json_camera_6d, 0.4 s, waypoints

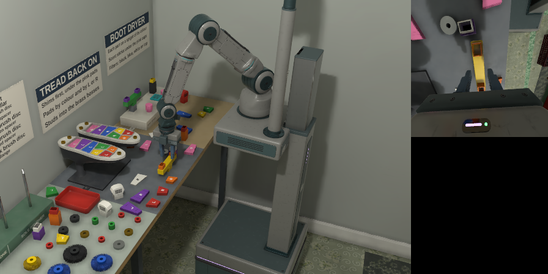R -164 76 1970, -2 85 52, 93 21 -29, 37. Base. Camera 1174, 3 -85 -52
{"arm": {"position": [-0.164, 0.076, 1.970], "rotation": [0.355, -0.481, 0.802, 0.934, 0.205, -0.291], "gripper": 0.037}, "base": [0.000, 0.000, 0.000]}

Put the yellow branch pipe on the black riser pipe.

{"arm": {"position": [-0.166, 0.110, 1.989], "rotation": [0.364, -0.476, 0.801, 0.931, 0.206, -0.301], "gripper": 0.037}, "base": [0.000, 0.000, 0.000]}
